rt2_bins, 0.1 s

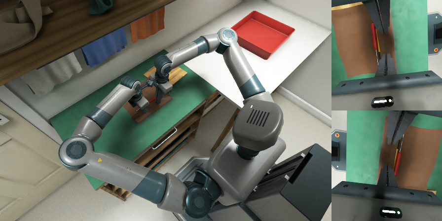R 556 -4 31, 0 17 -98, 100 0 0, 3. L 559 93 31, 0 -18 -98, -100 0 0, 5. Base. Camera 84 365 903, 39 -35 -85, -67 -74 0

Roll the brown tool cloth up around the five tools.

0 128 128 127 128 128 128 242 128 128 128 128 128 128 251 128 128 128
